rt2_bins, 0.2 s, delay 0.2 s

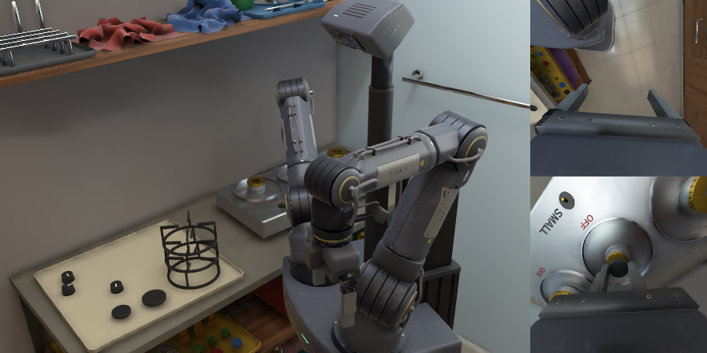R -103 -727 954, 0 0 -100, 95 -30 0, 34. L 217 305 1169, 0 0 -100, 0 100 0, 110. Base. Camera 531 1015 1781, -25 -86 -44, -95 30 -5

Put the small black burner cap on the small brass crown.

0 128 128 128 128 128 128 198 128 128 128 128 128 128 0 128 128 128
